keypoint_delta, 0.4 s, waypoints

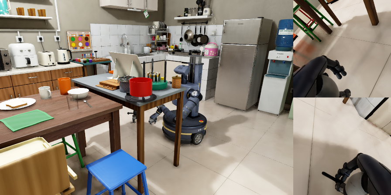R -168 1155 2400, 0 100 0, -22 0 98, 6, tips 14 34 125, 24 54 126, 6 55 125, -11 43 56, -22 42 51. L 78 1014 2072, 0 100 0, 95 0 30, 32, tips 15 -24 124, 24 -70 125, 6 -70 125, -10 -40 66, -22 -39 59. Base. Camera 1248, 0 32 95, 100 0 0

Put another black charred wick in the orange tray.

R500404501500500505502500493t502514495i498492497m500494497r500500500l501499501 L500405500504499501495499499t500499500i500500500m500500500r500500500l500500500
